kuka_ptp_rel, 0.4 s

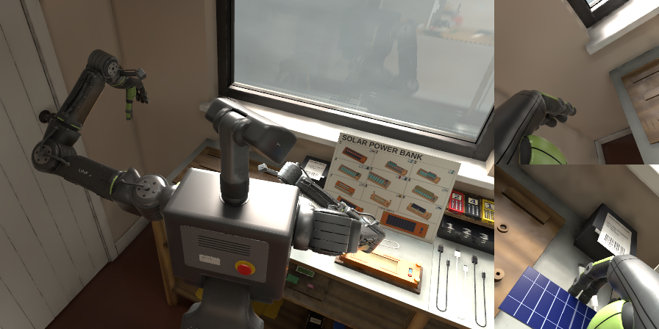R joints 44 28 -58 120 18 -104 72, 450 -93 79, 2 2 -100, 98 -18 1, 50, tips 15 11 125, 24 76 125, 6 77 125, -10 42 58, -22 41 53. L joints 112 83 -69 102 90 -96 18, 402 446 395, 0 0 -100, -100 0 0, 96, tips 15 12 123, 21 -106 124, 4 -106 125, -13 -107 122, -28 -104 102. Torso joints 390. Base. Camera -556 -154 1006, 77 17 -62, 24 -97 3

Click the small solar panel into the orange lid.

R: PTP_REL {A1 -10.47, A2 23.70, A3 9.85, A4 12.63, A5 8.17, A6 11.77, A7 -1.83}
R: GRIP(35.2)
L: PTP_REL {A1 0.05, A2 -0.09, A3 0.03, A4 -0.36, A5 0.01, A6 -0.09, A7 -0.24}
SET_torso({t1 -1.3})
